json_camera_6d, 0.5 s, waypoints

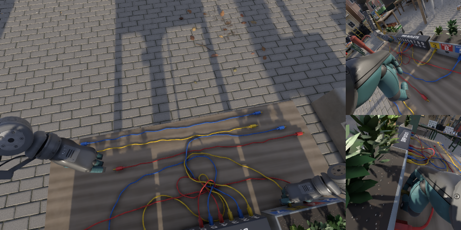R 463 354 675, 0 69 73, -100 3 -3, 1, tips 12 36 105, 18 60 109, 6 45 63, -10 43 56. L -249 160 521, 0 41 91, -97 -22 10, 14, tips 17 -26 106, 17 -68 108, 6 -43 74, -10 -40 66. Base. Camera 794, 0 -40 -92
{"right": {"position": [0.463, 0.354, 0.675], "rotation": [0.045, 0.727, -0.685, -0.999, 0.034, -0.029], "gripper": 0.001, "thumb": [0.012, 0.036, 0.105], "index": [0.018, 0.060, 0.109], "middle": [0.006, 0.045, 0.063], "ring": [-0.010, 0.043, 0.056]}, "left": {"position": [-0.249, 0.160, 0.521], "rotation": [-0.245, 0.884, -0.399, -0.970, -0.221, 0.104], "gripper": 0.014, "thumb": [0.017, -0.026, 0.106], "index": [0.017, -0.068, 0.108], "middle": [0.006, -0.043, 0.074], "ring": [-0.010, -0.040, 0.066]}, "base": [0.000, 0.000, 0.000]}

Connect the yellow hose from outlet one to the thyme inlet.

{"right": {"position": [0.466, 0.371, 0.668], "rotation": [0.027, 0.714, -0.699, -1.000, 0.022, -0.016], "gripper": 0.000, "thumb": [0.022, 0.061, 0.088], "index": [0.024, 0.032, 0.087], "middle": [0.006, 0.045, 0.063], "ring": [-0.010, 0.042, 0.056]}, "left": {"position": [-0.247, 0.164, 0.520], "rotation": [-0.245, 0.882, -0.402, -0.970, -0.221, 0.106], "gripper": 0.014, "thumb": [0.017, -0.027, 0.106], "index": [0.018, -0.069, 0.108], "middle": [0.006, -0.043, 0.074], "ring": [-0.010, -0.040, 0.066]}, "base": [0.000, 0.000, 0.000]}
